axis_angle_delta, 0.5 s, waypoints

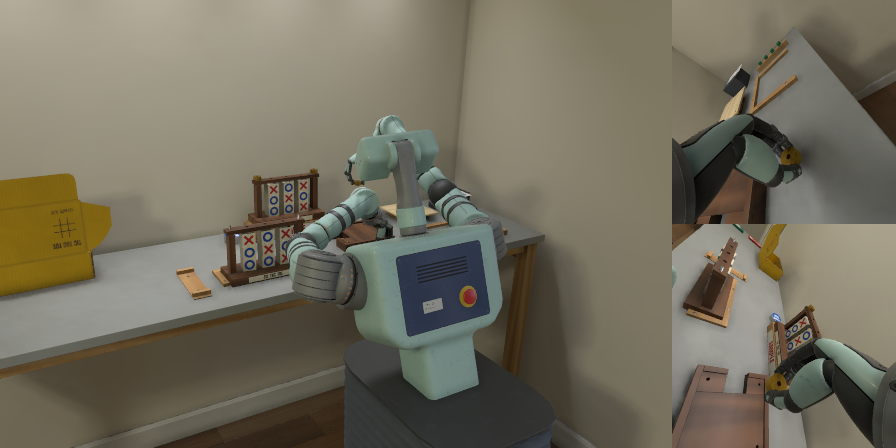R 705 -196 1012, 0 1 -100, 58 81 0, 19, tips 12 21 104, 18 54 106, 3 53 105. L 560 -212 828, 1 0 -100, -38 93 0, 19, tips 12 -24 104, 18 -57 106, 3 -55 105. Base. Camera -873 755 1526, 82 -46 -34, -48 -88 2

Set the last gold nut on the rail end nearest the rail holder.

right position: -0.1 0.1 0.0; gripper: 0.5; thumb: 0.1 1.1 -0.2; index: 0.0 -0.8 -0.2; middle: 0.0 -0.2 -0.2
left position: 0.1 5.6 7.6; rotation: 0.00 0.00 1.00 12.1; gripper: 0.4; thumb: 0.1 -0.9 -0.3; index: 0.0 0.9 -0.2; middle: 0.0 0.3 -0.1
base: 0.0 0.0 0.0
